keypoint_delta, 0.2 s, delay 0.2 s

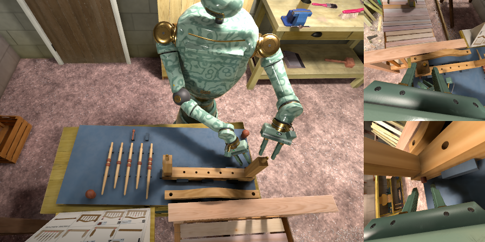R 373 997 338, 56 63 -53, -75 66 -2, 32. L 382 756 292, -20 79 -59, -94 2 34, 40. Base. Camera 1064, 4 86 50, 100 -4 0

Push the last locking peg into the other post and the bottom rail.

R485461529 L505463527
